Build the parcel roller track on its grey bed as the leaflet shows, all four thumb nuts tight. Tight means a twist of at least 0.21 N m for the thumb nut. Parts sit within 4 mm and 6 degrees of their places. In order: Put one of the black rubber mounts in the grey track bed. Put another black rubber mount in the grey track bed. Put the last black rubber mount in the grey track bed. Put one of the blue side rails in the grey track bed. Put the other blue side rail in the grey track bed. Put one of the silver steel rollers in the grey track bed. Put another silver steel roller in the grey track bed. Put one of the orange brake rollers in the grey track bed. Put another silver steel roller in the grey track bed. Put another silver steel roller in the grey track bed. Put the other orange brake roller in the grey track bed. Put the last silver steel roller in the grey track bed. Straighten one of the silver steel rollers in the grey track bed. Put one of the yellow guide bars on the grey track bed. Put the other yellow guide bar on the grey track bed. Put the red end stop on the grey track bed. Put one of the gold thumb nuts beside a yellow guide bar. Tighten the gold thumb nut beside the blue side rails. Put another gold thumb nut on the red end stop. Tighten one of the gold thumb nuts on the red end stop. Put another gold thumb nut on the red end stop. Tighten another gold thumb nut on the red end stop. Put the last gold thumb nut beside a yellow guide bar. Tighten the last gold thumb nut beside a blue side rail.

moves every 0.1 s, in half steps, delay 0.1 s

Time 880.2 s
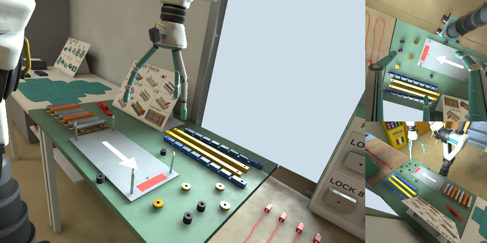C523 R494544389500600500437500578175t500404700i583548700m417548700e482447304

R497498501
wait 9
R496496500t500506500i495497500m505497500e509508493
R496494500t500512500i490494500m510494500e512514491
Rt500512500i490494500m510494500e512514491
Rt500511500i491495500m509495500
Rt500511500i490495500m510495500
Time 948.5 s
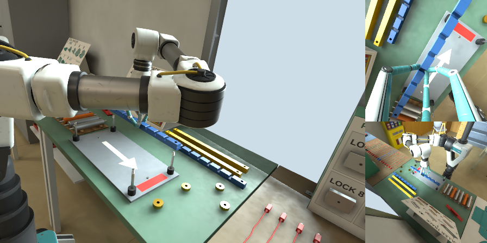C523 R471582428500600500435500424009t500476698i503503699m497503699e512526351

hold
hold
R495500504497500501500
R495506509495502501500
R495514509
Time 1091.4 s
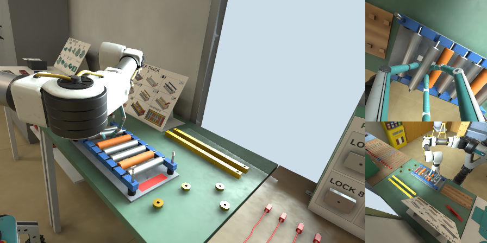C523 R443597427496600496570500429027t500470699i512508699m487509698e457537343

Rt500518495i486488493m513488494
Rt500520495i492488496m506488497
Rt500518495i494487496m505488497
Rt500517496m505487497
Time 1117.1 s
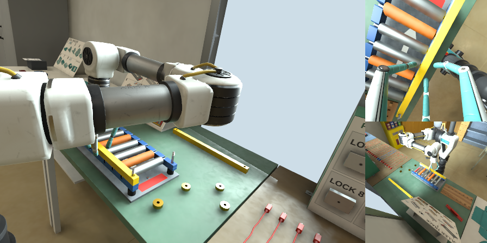C523 R445595399498600497429497429050t500465700i526515700m474515700e520525353

Rt500504500
Rt500503500
Rt500502500
R496488500
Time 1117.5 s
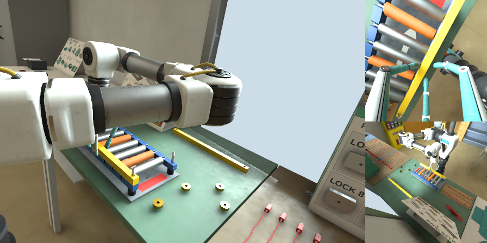C523 R445595399498600497429497429047t500469699i526515700m474515700e520525353

R496468500
R502454504t500499500i501500500m499501500
R515454509
R538466523
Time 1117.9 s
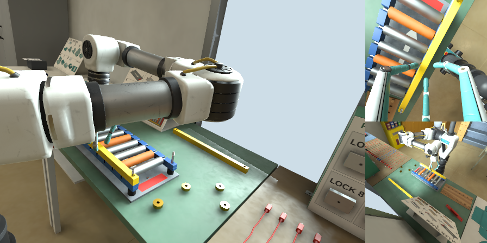C523 R446589400498600497429497429048t500469699i526515700m474515700e520522352

R568478539500498500500
R590488552
R605494558
R610498562501498498500
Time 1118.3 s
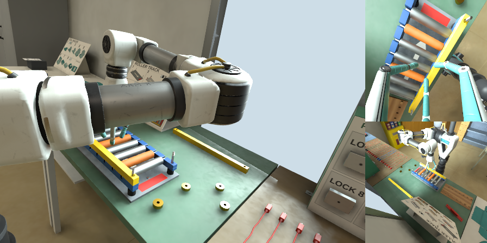C523 R461586408498600497430496429049t500469699i526515700m473516700e523522346

R613500564
R613502564502498497500
R613504564502498497500
R612506563
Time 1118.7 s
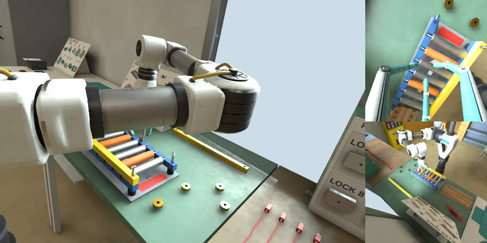C523 R482587418498600497431497428049t500469699i526515700m473516700e525524343

R612506563504498498500
R612506563504498498500
R612508563
R612508563502498497500
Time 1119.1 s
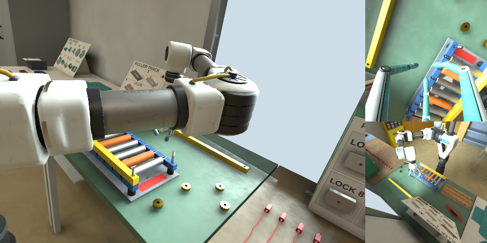C523 R503588429498600498432498427049t500469699i526515700m473516700e524525345

R613510564502498497500
R612512563
R612514563502498497500
R606516561
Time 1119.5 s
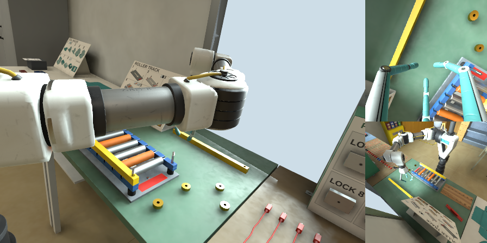C523 R524591440499600498433498426049t500469699i526515700m473516700e521526352

R598516559504498498500
R579516547504498498500
R558516532
R535512519
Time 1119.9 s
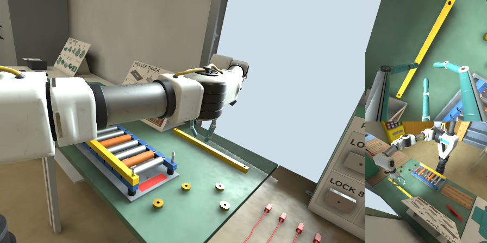C523 R540594449499600499433498425049t500469699i526515700m473516700e514527364

R515506509
hold
hold
hold
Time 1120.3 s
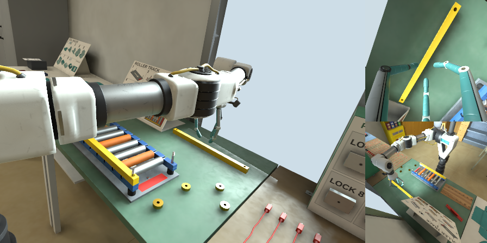C523 R542595450499600500433500425049t500469699i526515700m473516700e512527365

hold
hold
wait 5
R498516496
R498534496
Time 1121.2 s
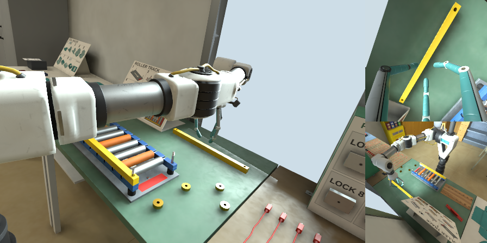C523 R542596450500600500433500425049t500469699i526515700m473516700e513527365

R498548496
R497548498
R497542498
R497534498
